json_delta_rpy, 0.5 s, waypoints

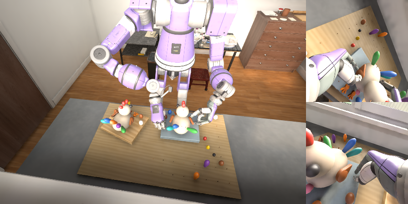R 422 -17 45, 0 33 -94, 100 -1 0, 0, tips 14 37 123, 16 57 125, 7 44 75, -10 40 66. L 382 126 78, 26 -93 -27, -49 -37 79, 8, tips 14 -31 123, 16 -62 125, 6 -45 62, -10 -43 56. Base. Camera 911 -11 728, -69 -10 -72, -14 99 0

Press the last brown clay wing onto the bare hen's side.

{"right": {"position": {"x": -1.3, "y": 0.3, "z": -12.0}, "rotation": {"roll": 0.0, "pitch": 0.3, "yaw": -0.1}, "thumb": {"thumb_x": 3.3, "thumb_y": 18.7, "thumb_z": -7.2}, "index": {"index_x": 3.8, "index_y": -20.9, "index_z": -9.0}, "middle": {"middle_x": 0.0, "middle_y": 0.1, "middle_z": -4.9}, "ring": {"ring_x": 0.0, "ring_y": 0.0, "ring_z": -4.5}}, "left": {"position": {"x": 3.9, "y": -12.2, "z": -3.1}, "rotation": {"roll": 0.1, "pitch": 0.1, "yaw": -0.1}, "grip": 0.00, "thumb": {"thumb_x": 4.6, "thumb_y": -33.1, "thumb_z": -15.1}, "index": {"index_x": 6.8, "index_y": 33.9, "index_z": -18.0}, "middle": {"middle_x": 0.0, "middle_y": 0.7, "middle_z": 0.6}, "ring": {"ring_x": 0.0, "ring_y": 0.3, "ring_z": 0.3}}, "base": {"forward": 0.1, "left": -0.1, "turn_left": 0.0}}
